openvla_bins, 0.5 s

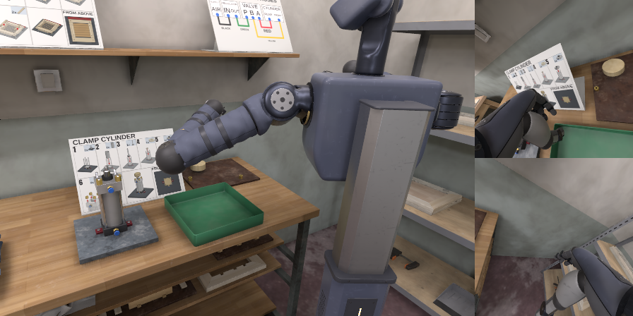R 422 -194 1299, -4 93 37, 5 -37 93, 96, tips 15 -12 123, 21 106 124, 4 106 125, -13 107 122, -28 104 102. L -182 -19 1189, -4 93 36, 90 19 -39, 16, tips 15 -25 124, 15 -69 126, 6 -43 74, -10 -40 66, -22 -39 59. Camera 647, 4 -93 -37

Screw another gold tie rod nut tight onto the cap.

128 128 128 128 128 128 255 128 128 128 128 128 128 128 128 128 128 128 128 128 128 128 180 137 193 128 105 119 41 128 128 128 128 128 128 128 128 128 128 128 128 128 128 128
